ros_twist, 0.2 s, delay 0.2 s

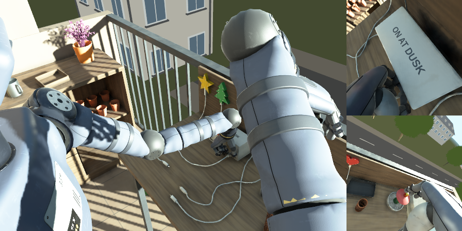R 536 -1 1301, 0 0 -100, 100 0 0, 96, tips 15 -12 123, 21 106 124, 4 106 125, -13 107 122, -28 104 102. L 606 407 805, 23 -37 -90, 41 -80 44, 0, tips 17 -37 105, 19 -57 107, 7 -45 62, -10 -42 56, -22 -42 51. Base. Camera 275 -327 1638, 12 79 -61, 98 -21 -7

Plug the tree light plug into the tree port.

right_twist: {linear: {x: 0.000, y: 0.000, z: 0.000}, angular: {x: 0.00, y: 0.00, z: 0.00}}
right_gripper: {position: 0.096}
right_thumb: {thumb_x: 0.000, thumb_y: 0.000, thumb_z: 0.000}
right_index: {index_x: 0.000, index_y: 0.000, index_z: 0.000}
right_middle: {middle_x: 0.000, middle_y: 0.000, middle_z: 0.000}
right_ring: {ring_x: 0.000, ring_y: 0.000, ring_z: 0.000}
right_little: {little_x: 0.000, little_y: 0.000, little_z: 0.000}
left_twist: {linear: {x: 0.006, y: 0.003, z: 0.000}, angular: {x: 0.00, y: 0.00, z: 0.00}}
left_gripper: {position: 0.000}
left_thumb: {thumb_x: 0.000, thumb_y: 0.000, thumb_z: 0.000}
left_index: {index_x: 0.000, index_y: 0.000, index_z: 0.000}
left_middle: {middle_x: 0.000, middle_y: 0.000, middle_z: 0.000}
left_ring: {ring_x: 0.000, ring_y: 0.000, ring_z: 0.000}
left_little: {little_x: 0.000, little_y: 0.000, little_z: 0.000}
cmd_vel: {linear: {x: 0.000, y: 0.000}, angular: {z: 0.00}}
